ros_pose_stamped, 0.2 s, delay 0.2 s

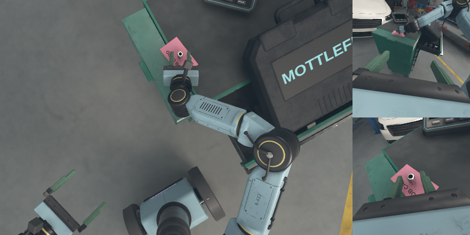R 624 -395 1032, 74 -43 -52, -50 -86 0, 45. L 388 41 1192, 24 -90 -35, -97 -23 -7, 110. Camera 384 -237 1951, 7 -4 -100, -51 -86 0
right_pose: {position: {x: 0.6236, y: -0.3954, z: 1.0324}, orientation: {x: 0.842, y: -0.229, z: 0.473, w: 0.126}}
right_gripper: {position: 0.0455}
left_pose: {position: {x: 0.3876, y: 0.0414, z: 1.1920}, orientation: {x: 0.633, y: -0.526, z: 0.462, w: 0.331}}
left_gripper: {position: 0.1100}

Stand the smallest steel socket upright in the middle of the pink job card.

right_pose: {position: {x: 0.6094, y: -0.3872, z: 1.0542}, orientation: {x: 0.841, y: -0.229, z: 0.473, w: 0.126}}
